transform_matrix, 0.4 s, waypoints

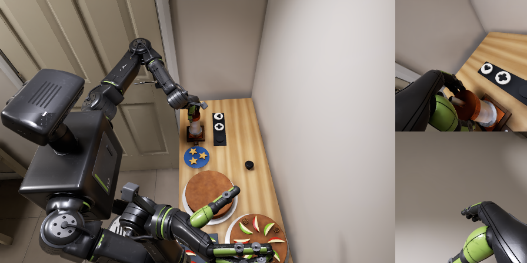R 487 -276 572, 94 30 17, 27 -94 20, 96, tips 15 -12 123, 21 106 124, 4 106 125, -13 107 122, -28 104 102. L 383 355 158, 1 1 -100, -36 -93 -1, 55, tips 15 -9 125, 24 -79 126, 6 -79 126, -10 -41 66, -21 -39 59. Base. Camera 416 -413 992, -2 62 -78, 100 -3 -5
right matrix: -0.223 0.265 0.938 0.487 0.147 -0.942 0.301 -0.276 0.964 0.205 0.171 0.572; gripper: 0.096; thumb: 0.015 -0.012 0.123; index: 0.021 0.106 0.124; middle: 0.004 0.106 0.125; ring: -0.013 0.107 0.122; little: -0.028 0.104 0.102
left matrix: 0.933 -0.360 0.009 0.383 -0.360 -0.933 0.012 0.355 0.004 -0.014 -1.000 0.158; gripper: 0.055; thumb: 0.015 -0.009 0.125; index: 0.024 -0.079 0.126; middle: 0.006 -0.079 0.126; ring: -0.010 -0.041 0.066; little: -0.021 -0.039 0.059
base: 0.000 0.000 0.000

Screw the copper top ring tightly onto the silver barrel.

right matrix: -0.223 0.265 0.938 0.487 0.145 -0.942 0.301 -0.277 0.964 0.204 0.171 0.572
left matrix: 0.790 -0.612 0.008 0.383 -0.613 -0.790 0.009 0.354 0.001 -0.012 -1.000 0.156; gripper: 0.037; thumb: 0.016 -0.034 0.121; index: 0.023 -0.067 0.123; middle: 0.006 -0.068 0.122; ring: -0.010 -0.041 0.061; little: -0.020 -0.040 0.055
